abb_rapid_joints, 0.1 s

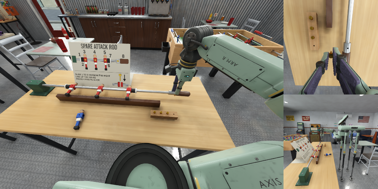R joints 83 112 -72 113 -62 97 -55, 604 -140 142, -1 1 -100, 100 2 -1, 10. Torso joints 605. Base. Camera 235 8 494, 67 7 -74, 10 -99 0
MoveAbsJ [82.9,111.7,-71.5,113.4,-62.0,97.4,-55.2], vmax, fine, tool0;
g_MoveTo 9.7;
Set_torso [605.2];
Set_base [0.0,0.0,0.0];

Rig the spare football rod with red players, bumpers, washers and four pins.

MoveAbsJ [76.1,112.1,-75.1,105.9,-64.6,97.2,-56.7], vmax, fine, tool0;
g_MoveTo 0.0;
